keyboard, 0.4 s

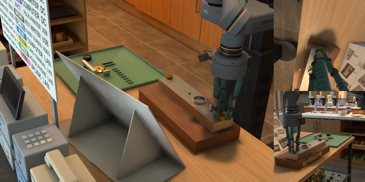R 264 649 1026, -1 100 -1, -3 -1 -100, 29. Camera 1567, 0 49 87, 100 -1 0

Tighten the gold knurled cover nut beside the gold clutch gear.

> a1 e48 l1 x11
